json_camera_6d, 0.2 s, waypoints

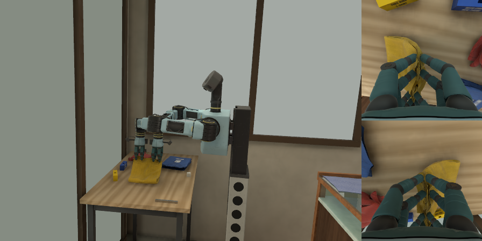R -149 245 1772, -5 99 11, -18 10 -98, 1, tips 18 -3 131, 19 14 132, -19 23 130, -19 2 129. L -265 237 1785, -5 99 11, 0 -11 99, 2, tips 18 4 130, 19 -15 131, -19 -17 130, -19 2 130. Base. Camera 1450, 4 -99 -16
{"right": {"position": [-0.149, 0.245, 1.772], "rotation": [0.983, 0.067, -0.170, -0.176, 0.103, -0.979], "gripper": 0.001, "thumb": [0.018, -0.003, 0.131], "index": [0.019, 0.014, 0.132], "middle": [-0.019, 0.023, 0.130], "ring": [-0.019, 0.002, 0.129]}, "left": {"position": [-0.265, 0.237, 1.785], "rotation": [-0.999, -0.052, -0.006, -0.001, -0.105, 0.994], "gripper": 0.002, "thumb": [0.018, 0.004, 0.130], "index": [0.019, -0.015, 0.131], "middle": [-0.019, -0.017, 0.130], "ring": [-0.019, 0.002, 0.130]}, "base": [0.000, 0.000, 0.000]}

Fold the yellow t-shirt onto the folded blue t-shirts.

{"right": {"position": [-0.149, 0.243, 1.771], "rotation": [0.983, 0.066, -0.169, -0.175, 0.104, -0.979], "gripper": 0.000, "thumb": [0.018, 0.022, 0.113], "index": [0.019, -0.027, 0.104], "middle": [-0.019, -0.012, 0.112], "ring": [-0.019, 0.032, 0.103]}, "left": {"position": [-0.265, 0.235, 1.785], "rotation": [-0.999, -0.052, -0.006, -0.001, -0.106, 0.994], "gripper": 0.000, "thumb": [0.018, -0.019, 0.115], "index": [0.019, 0.023, 0.107], "middle": [-0.019, 0.018, 0.109], "ring": [-0.019, -0.031, 0.103]}, "base": [0.000, 0.000, 0.000]}
